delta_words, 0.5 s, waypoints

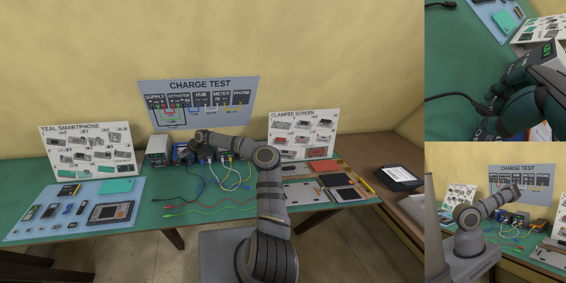R -150 640 487, -1 100 5, -99 0 -11, 22, tips 12 22 104, 21 56 106, 5 56 105. Base. Head -6 44. Camera 689, 0 70 72, 100 0 0

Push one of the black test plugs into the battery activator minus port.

R right 1 down 5 tipaway 8 ccw 1 tipleft 1 close 1t501501500i500500500m500500500 B500500500
